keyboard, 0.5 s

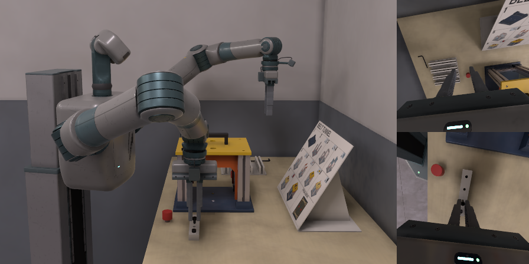R -12 529 1367, 0 100 0, 100 0 -1, 12. L 280 303 1923, 0 100 0, -1 0 -100, 42. Base. Camera 580, 0 20 98, 100 0 0

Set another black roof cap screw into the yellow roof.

R> d46 r97 w56 q34 x12
